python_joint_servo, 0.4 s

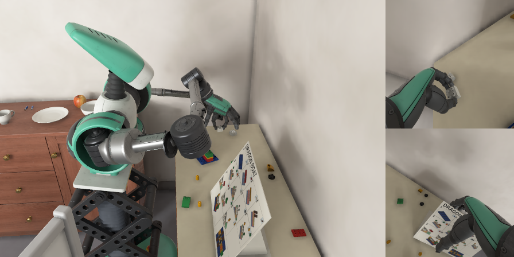R joints 114 21 -83 114 -108 97 -90, 429 41 1073, 0 0 -100, 100 0 0, 96, tips 15 -12 123, 21 106 124, 4 106 125, -13 107 122, -28 104 102. L joints -15 65 15 99 53 -49 22, 463 515 787, 0 0 -100, -97 -25 0, 26, tips 15 -26 124, 24 -66 126, 7 -66 126, -10 -43 56, -22 -42 51. Torso joints 228. Base. Camera 341 -1074 1700, -1 87 -50, 100 1 -2
right.servo_j([1.995, 0.372, -1.445, 1.988, -1.885, 1.699, -1.570])
right.gripper.move(0.096)
right.move_thumb(0.015, -0.012, 0.123)
right.move_index(0.021, 0.106, 0.124)
right.move_middle(0.004, 0.106, 0.125)
right.move_ring(-0.013, 0.107, 0.122)
right.move_little(-0.028, 0.104, 0.102)
left.servo_j([-0.256, 1.139, 0.255, 1.728, 0.921, -0.859, 0.380])
left.gripper.move(0.026)
left.move_thumb(0.015, -0.026, 0.124)
left.move_index(0.024, -0.066, 0.126)
left.move_middle(0.007, -0.066, 0.126)
left.move_ring(-0.010, -0.043, 0.056)
left.move_little(-0.022, -0.042, 0.051)
torso.move(0.228)
base.move(0.000, 0.000, 0.000)

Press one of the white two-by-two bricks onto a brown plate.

right.servo_j([1.995, 0.374, -1.444, 1.991, -1.885, 1.700, -1.569])
left.servo_j([-0.258, 1.139, 0.257, 1.731, 0.919, -0.860, 0.381])
left.gripper.move(0.011)
left.move_thumb(0.017, -0.055, 0.114)
left.move_index(0.022, -0.050, 0.120)
left.move_middle(0.005, -0.050, 0.119)
left.move_ring(-0.011, -0.043, 0.056)
left.move_little(-0.021, -0.041, 0.052)
base.move(0.004, -0.004, 0.031)
